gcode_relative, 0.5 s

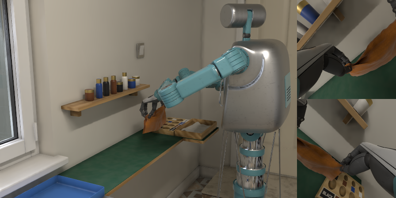R 545 -80 193, 14 0 -99, 99 0 14, 0, tips 16 37 125, 23 48 125, 5 47 125. L 545 112 166, 14 -1 -99, -99 0 -14, 1, tips 15 -41 123, 21 -56 125, 4 -57 124. Base. Camera -365 1807 678, 46 -86 -21, -88 -47 -1

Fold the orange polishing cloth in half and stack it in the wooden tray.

T2 G91 G1 X0.2 Y-0.6 Z0.0 A0.3 B-0.1 C0.0 S0.0
M100 (base) -25.1 -77.4 0.1
